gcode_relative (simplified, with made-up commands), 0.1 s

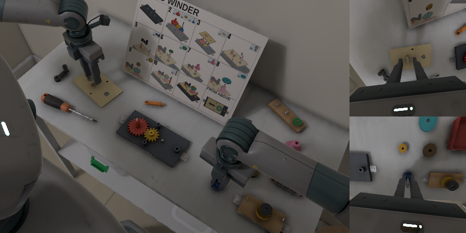R 412 -161 26, 0 0 -100, -9 -100 0, 15. L 496 366 41, 0 0 -100, -18 -98 0, 36. Base. Camera 79 -204 850, 46 27 -85, 54 -84 3

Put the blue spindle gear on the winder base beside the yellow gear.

T1 G91 G1 X0.0 Y0.0 Z0.0 A0.0 B0.0 C0.0 S0.3
